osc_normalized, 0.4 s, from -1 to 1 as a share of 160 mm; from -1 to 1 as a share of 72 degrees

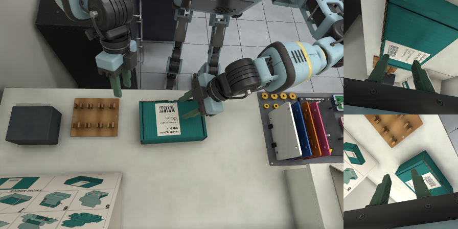R 563 -287 181, 42 8 -90, -87 33 -38, 40. L 575 -97 120, 13 -53 -83, 96 27 -2, 46. Base. Camera 815 -179 724, -33 7 -94, -9 99 10

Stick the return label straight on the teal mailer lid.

[0.000, 0.000, 0.000, 0.000, 0.000, 0.000, 0.27, -0.129, 0.447, 0.240, 0.102, 0.048, 0.113, 0.16, 0.000, 0.000, 0.000]
